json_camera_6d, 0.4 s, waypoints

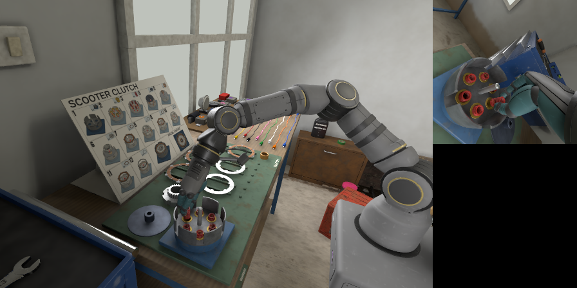R -66 147 544, -25 83 50, -43 36 -83, 4, tips 13 28 104, 13 52 105, 5 37 55. Base. Camera 1279, 7 -89 -45
{"arm": {"position": [-0.066, 0.147, 0.544], "rotation": [0.866, 0.421, -0.270, -0.433, 0.362, -0.825], "gripper": 0.004, "thumb": [0.013, 0.028, 0.104], "index": [0.013, 0.052, 0.105], "middle": [0.005, 0.037, 0.055]}, "base": [0.000, 0.000, 0.000]}

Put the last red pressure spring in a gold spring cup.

{"arm": {"position": [-0.066, 0.154, 0.549], "rotation": [0.863, 0.430, -0.265, -0.433, 0.360, -0.826], "gripper": 0.001, "thumb": [0.014, 0.035, 0.102], "index": [0.014, 0.046, 0.103], "middle": [0.005, 0.037, 0.056]}, "base": [0.000, 0.000, 0.000]}
